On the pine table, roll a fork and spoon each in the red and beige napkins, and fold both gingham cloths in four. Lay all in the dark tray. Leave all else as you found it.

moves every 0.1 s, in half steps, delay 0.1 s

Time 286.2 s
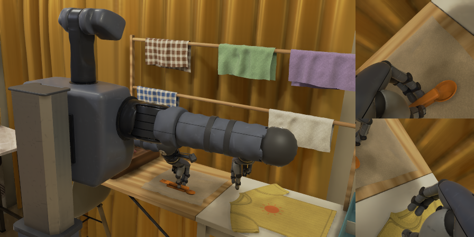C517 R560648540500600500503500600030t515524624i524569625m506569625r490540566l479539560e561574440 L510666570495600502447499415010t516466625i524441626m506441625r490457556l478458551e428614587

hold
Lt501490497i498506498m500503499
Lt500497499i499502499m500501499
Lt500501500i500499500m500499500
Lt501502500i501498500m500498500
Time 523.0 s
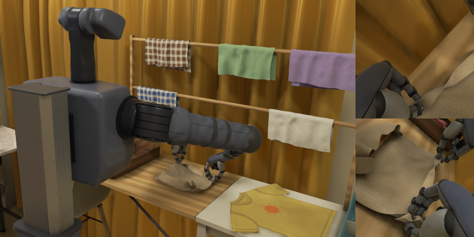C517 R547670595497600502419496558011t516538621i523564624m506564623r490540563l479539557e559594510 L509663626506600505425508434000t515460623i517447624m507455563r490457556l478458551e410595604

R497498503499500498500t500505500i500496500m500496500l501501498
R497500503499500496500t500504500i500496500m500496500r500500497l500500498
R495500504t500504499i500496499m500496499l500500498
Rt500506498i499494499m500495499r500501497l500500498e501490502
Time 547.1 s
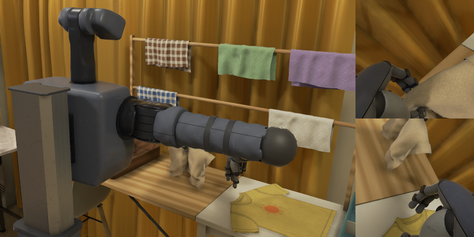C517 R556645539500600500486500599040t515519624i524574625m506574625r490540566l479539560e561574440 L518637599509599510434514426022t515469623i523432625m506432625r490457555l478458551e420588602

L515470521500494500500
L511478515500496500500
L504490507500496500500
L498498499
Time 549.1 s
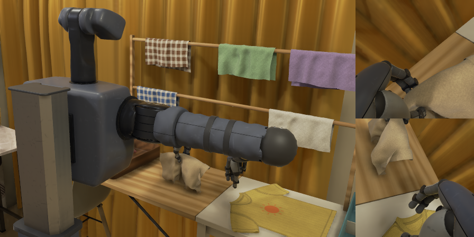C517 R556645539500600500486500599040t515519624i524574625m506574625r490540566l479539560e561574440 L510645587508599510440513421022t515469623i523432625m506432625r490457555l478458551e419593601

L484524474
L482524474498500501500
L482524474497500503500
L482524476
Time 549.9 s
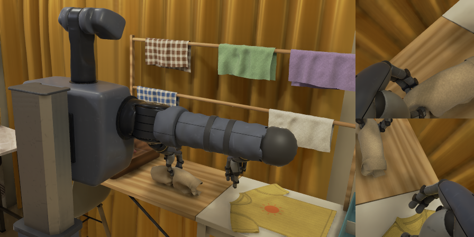C517 R556645539500600500486500599040t515519624i524574625m506574625r490540566l479539560e561574440 L502656575505600507440508420022t515469623i523432625m506432625r490457555l478458551e419600599

L485520477495500504500e503508495
L485518477493500506500e501510496
L488518481493500506500e499510496
L489514485495500504500e499510496
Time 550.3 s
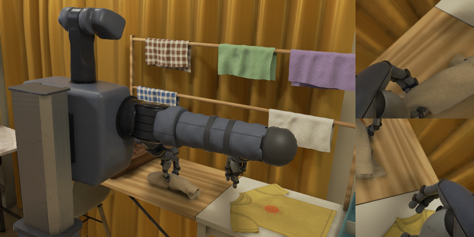C517 R556645539500600500486500599040t515519624i524574625m506574625r490540566l479539560e561574440 L499660570501600502440502420022t515469623i523432625m506432625r490457555l478458551e419603598

L490512486493500504500e499510496
L490512488491500505500e499506498
L493512490493500506500
L493510490493500506500
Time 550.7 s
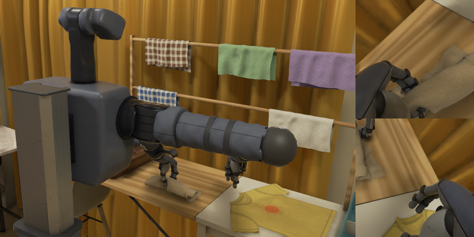C517 R556645539500600500486500599040t515519624i524574625m506574625r490540566l479539560e561574440 L497663567498600497440496420022t515469623i523432625m506432625r490457555l478458551e418604598

L495506491493500504500
L497504497
L498502499498500501500
hold
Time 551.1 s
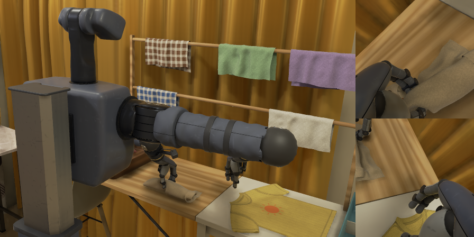C517 R556645539500600500486500599040t515519624i524574625m506574625r490540566l479539560e561574440 L496665566495600493440492420022t515469623i523432625m506432625r490457555l478458551e418605597

hold
R498500501 L500506500
R496500501 L501512502
R495500504500498500500 L501514502
R493500504500496500500 L501514502
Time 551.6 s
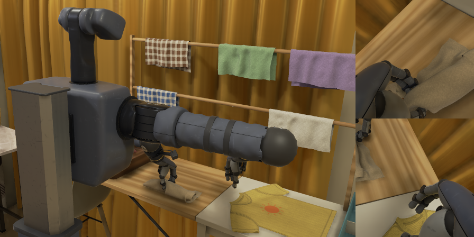C517 R556645539500600500486500599040t515519624i524574625m506574625r490540566l479539560e561574440 L496666566495600493440491420022t515469623i523432625m506432625r490457555l478458551e418606597

R493500504500496500500 L501510502t501489496i500506498m500506498r500501502l501501502
R491500505500496500500 L501502502t500502500i500499500m500498500r500502507l501501503
R492500507500496500500 L501500502502500499500t500511501i500493500m500493501l501503506
R490500507499496502500 Lt500512501i500492500m500492501r500502508l501502507
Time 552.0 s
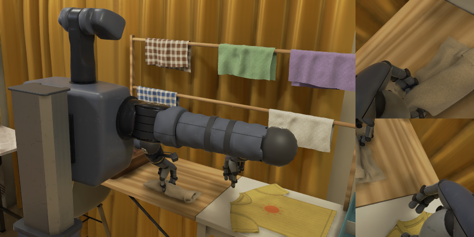C517 R555646540500600500483500598040t515519624i524574625m506574625r490540566l479539560e561574441 L496668566495600493440491420024t515470623i524432625m507432625r490458558l478459552e418607597

R490500507499496502500 L502500501502500499500t500511501m500493501
R490500507501494502500 Lt500505500i500498500m500498500l500500503
R490500507501494502500 L501498502501500498500t500509500i500492500m500492500
R490500509499496502500
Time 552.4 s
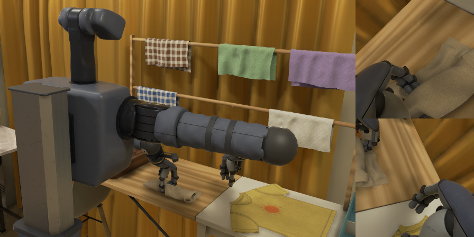C517 R552646542498600500479500598040t515519624i524574625m506574625r490540566l479539560e562575443 L496668566495600494440493420043t515482625i524424625m507424626r490460566l479461559e418607596

R491502511499494502500 L500498500502500499500
R491504511499494502500 L500496500
R489506512499494502500 L500494500
R489504512499494504500 L500494500502500499500
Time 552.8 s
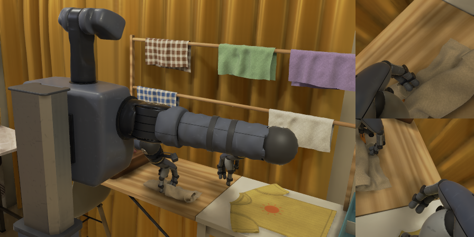C517 R550646544497600499475500597040t515519624i524574625m506574625r490540566l479539560e564575446 L496667567496600495440494420057t515489624i524417625m507417625r490460566l479461559e418607597

R488504514499492504500 L498488501
R484502515499490504500e511500524 L498480501501502498500
R484502515499488504500e510496526 L499470502501504498500
R484502517499486502500 L499466502500504500500
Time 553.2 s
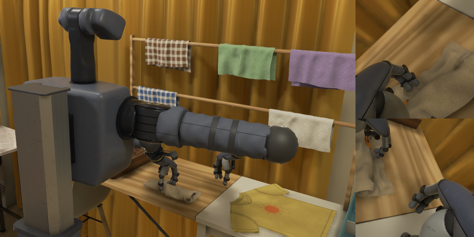C517 R547647547493600498469500595040t515519624i524574625m506574625r490540566l479539560e565576450 L496664567497600497440496420058t515489624i524417625m507417625r490460566l479461559e418606597

R484504517499488502500 L499468502500506500500
R484504515499488504500 L497472503502508499500
R484504515497488505500 L496478507501510498500e488478514
R484504515497488505500 L493482512499514498500
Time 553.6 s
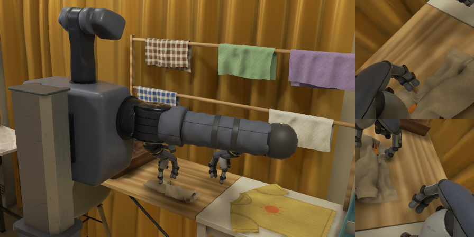C517 R544648551491600496460500591040t515519624i524574625m506574625r490540566l479539560e567576456 L496658567498600498436497423058t515489624i524417625m507417625r490460566l479461559e417602599

R486506517497488505500 L487486521499520496500
R486506517497490505500 L483488526496524495500
R484506517498490507500 L480490531494528495500
R484506515496488507500 L479490535494534495500
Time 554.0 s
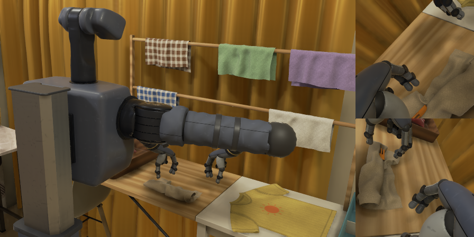C517 R540649554488599493452500588040t515519624i524574625m506574625r490540566l479539560e568578463 L494654572500600497426498433058t515489624i524417625m507417625r490460566l479461559e409598604

R486506515495488506500 L476490539496536493500
R488506514497488505500 L476492539494534493500e430468517
R488504514497490505500 L476492537493534496500
R489504512497492505500 L477492536493532496500
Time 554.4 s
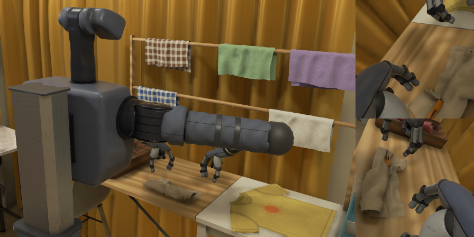C517 R537651557484598489444500583040t515519624i524574625m506574625r490540566l479539560e569579470 L489652580503600493411499455058t515489624i524417625m507417625r490460566l479461559e393592608

R490504509497492503500 L481494533495528497500
R492504509499494502500 L485496526495522497500
R495504506499496502500 L489498518495516497500
R497502503 L493498512498510499500
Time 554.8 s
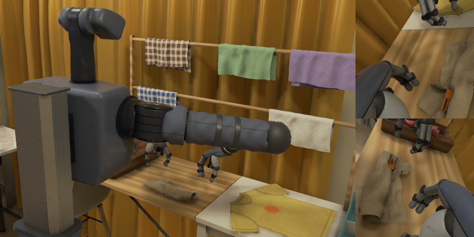C517 R535651560482597486439500579040t515519624i524574625m506574625r490540566l479539560e569581475 L485651586503599488403500475058t515489624i524417625m507417625r490460566l479461559e384586609

L498498507500506500500
L499500502500502500500
hold
hold
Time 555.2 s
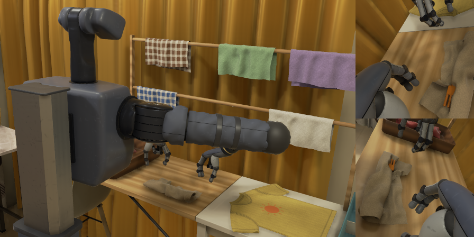C517 R534652560481597485438500579040t515519624i524574625m506574625r490540566l479539560e569581476 L484651588503599487402500481058t515489624i524417625m507417625r490460566l479461559e382584610

R503498497 L501500496500496500500t500502500i500498500m500498500
R508496491501504498500 L505500490502492499500
R512494486503508495500 L509502483504486499500
R516490483505512494500 L513504475505480496500
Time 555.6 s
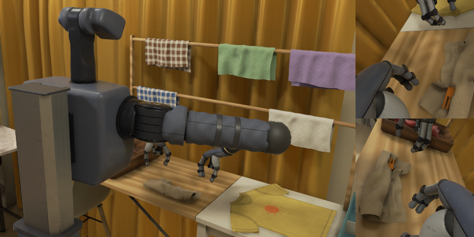C517 R535651559482597486440500580040t515519624i524574625m506574625r490540566l479539560e569580474 L484651587504599487403501476061t515491624i524415625m507416625r490460566l479461559e383585609

R519488480505514494500 L516504470507476496500
R524488476504514493500 L520504469509474495500
R525488474504516493500 L521506466509472495500e543534491
R524488474506516492500 L521506466510470497500
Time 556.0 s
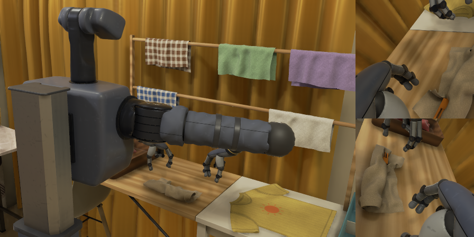C517 R540649554486599491449500586040t515519624i524574625m506574625r490540566l479539560e569578465 L488652581509599494409505459061t515491624i524415625m507415625r490460566l479461559e388593608

R522490477504516493500 L518506470508472498500
R521492479502514493500 L516506470507474496500
R519494480502512493500 L513508473510474497500
R520494482503512495500 L513510473510476497500
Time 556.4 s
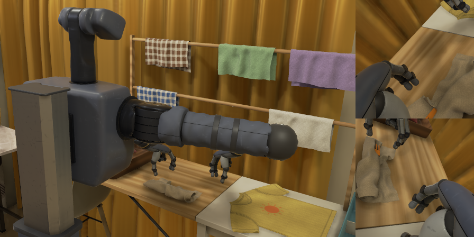C517 R545647549491599496459500591040t515519624i524574625m506574625r490540566l479539560e567577456 L493653574512599502420511441061t515491624i524415625m507415625r490460566l479461559e399600605

R520496482503512495500 L513512473510476497500
R518498482501512496500 L513514473510474497500
R518498482501512496500 L511516474508476498500e551526470
R516496485501512496500 L510518476508478498500
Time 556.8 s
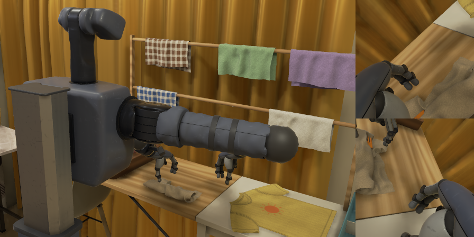C517 R550646546494600498468500595040t515519624i524574625m506574625r490540566l479539560e565576449 L496656569513598511434517427061t515491624i524415625m507415625r490460566l479461559e410608599

R513498488501510496500 L507518483506484498500
R512498490501508498500 L505520488504488501500
R510498493501508498500 L502522493502492501500
R508500493501508496500 L501524496502494499500
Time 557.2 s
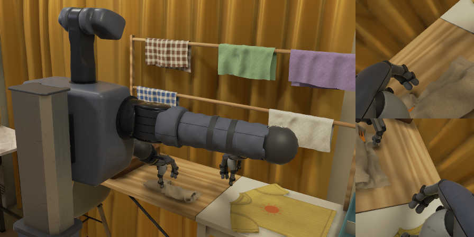C517 R553645543496600499475500597040t515519624i524574625m506574625r490540566l479539560e563575445 L497660565512598517443521421061t515491624i524415625m507415625r490460566l479461559e417613594

R507500494501506496500 L502528499
R505500496501504496500 L502528499500496500500
R503500497 L500524500
R503500497499502498500 L500518500t500499500i500501500e501502498
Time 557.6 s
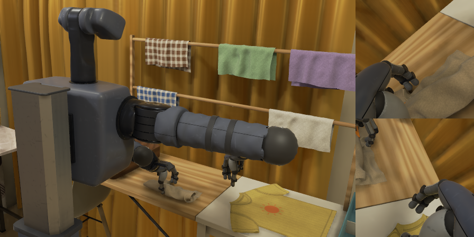C517 R555645542500600500479500598040t515519624i524574625m506574625r490540566l479539560e562575443 L497666565512598518446521419061t515491624i524415625m507415625r490460566l479461559e418616591

L500510500t500494500i500503501m500503500
Lt500498500i500503500m500502500
Lt500493500i500503500m500503500
L500502500t501489499i500506499m500506499r500500497l500500497
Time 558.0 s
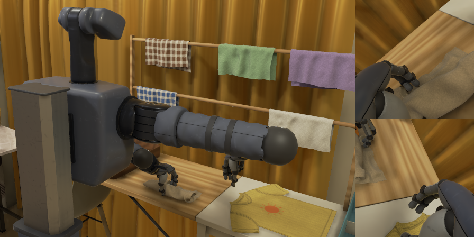C517 R555645542500600500480500598040t515519624i524574625m506574625r490540566l479539560e562574442 L497668565512598517445521419056t515488624i524418625m507417625r490460566l479461559e418617590

Lt501484498i500508499m499508498l501500497
L500502500t501484497i499510499m499509498r500500497
Lt499507501i500498501m500498501r500500502l500500502
Lr500500502l500500502
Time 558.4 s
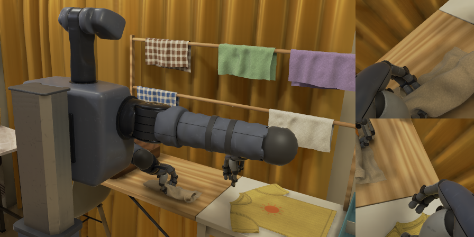C517 R555645542500600500480500598040t515519624i524574625m506574625r490540566l479539560e562574442 L498668565512598518445521419031t516472622i523427624m506426624r490460563l479461556e418617590

hold
Lr500500502l500500501
Lt500505500r500500501l500500501
hold
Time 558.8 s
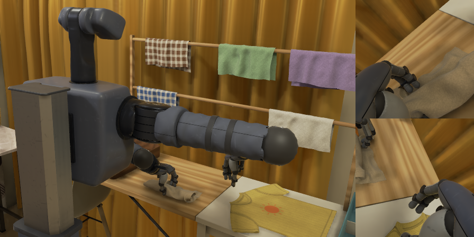C517 R555645542500600500480500598040t515519624i524574625m506574625r490540566l479539560e562574442 L498668565512598517445521419048t515483625i524421626m506420625r490460566l479461559e418617590

Lt500505500
Lt500501500i500503500m500503500
Lt500495499m500503499
Lt501489499i500505499m500505499r500499498l500500498
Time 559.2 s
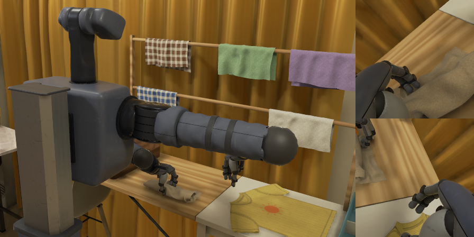C517 R555645542500600500480500598040t515519624i524574625m506574625r490540566l479539560e562574442 L498668565512598517445521419048t515484624i524422626m506422625r490460566l479461559e418617590

Lt501482497i499508498m500507498r500500497l501500497
Lt500502501i500500499m500500501r500500501l500500501
L500500500t499505501i500501501m500501501
Lt500501501i500501501m500501501r500500501l500500502
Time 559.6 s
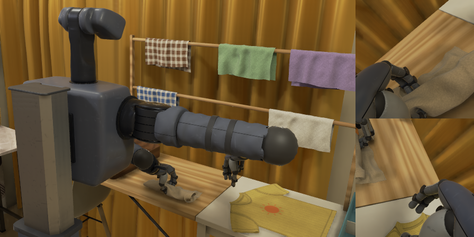C517 R555645542500600500480500598040t515519624i524574625m506574625r490540566l479539560e562574442 L497668565512598517445521419034t515475624i523427624m506426625r490460565l479461558e418617590

Lt501491499i500505500m500505499r500500497l500500498
L500502500t501489498i500506499m500505499l501500497
Lt500490498i500506499m500505499r500500497
Lt500492498i500505499m500505499r500500497l501499497
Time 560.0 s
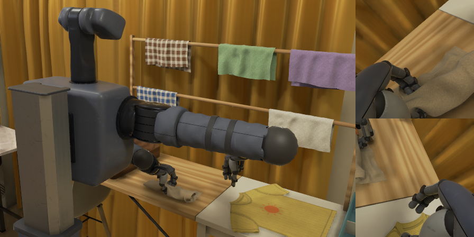C517 R555645542500600500480500598040t515519624i524574625m506574625r490540566l479539560e562574442 L497669565512598518445521419027t516471623i523430625m506429625r490460563l479461557e418617590

Lt500492498r500500497
Lt501488497i499507499m500507498r500500497l500500498
L500502500t501487497i499508499r500500497l500500498
Lm499507498l500500498
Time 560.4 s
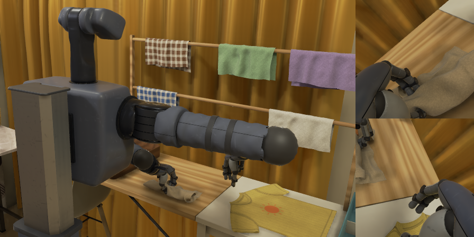C517 R555645542500600500480500598040t515519624i524574625m506574625r490540566l479539560e562574442 L498669565512598518445521419025t515470623i523431625m507431625r491460560l479460555e418617590

Lt501489497i500506499m499506499r500499498l500499498
Lt501491498i500506499m499505499l500499498
Lm500505499r499499499
Lt501490497i499507498m500506498r499499499l500499499
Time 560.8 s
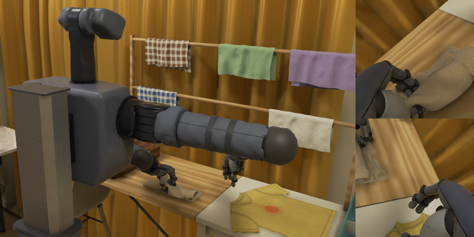C517 R555645542500600500480500598040t515519624i524574625m506574625r490540566l479539560e562574442 L498669565512598518445521419013t516463622i523435625m506436624r491459558l479459552e418617590

Lt501489496i499508498l500499499
Lm500506498r500499499
Lr500499499
Lr500498499
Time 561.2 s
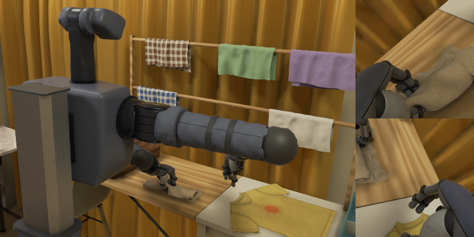C517 R555645542500600500480500598040t515519624i524574625m506574625r490540566l479539560e562574442 L498669565512598518445521419012t516464623i523436625m506437624r490458556l478458551e418617590

hold
hold
hold
Lm500504499
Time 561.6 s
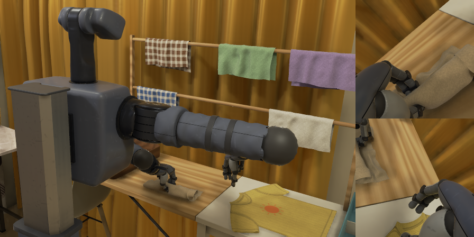C517 R555645542500600500480500598040t515519624i524574625m506574625r490540566l479539560e562574442 L498668565512598518446521419006t516460622i523439624m506439623r490457556l478458551e418617590

hold
hold
Lt500492498i500505499
hold
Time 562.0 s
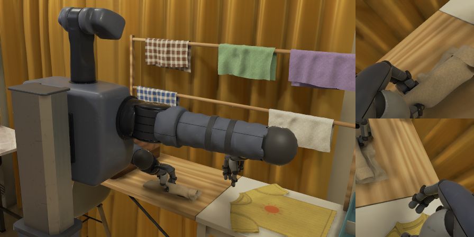C517 R555645542500600500480500598040t515519624i524574625m506574625r490540566l479539560e562574442 L498668565512598518446522419005t516459621i523440624m506440623r490457556l478458551e418617590

hold
Lt500492497i499506498m499504499
Lm499505499
hold
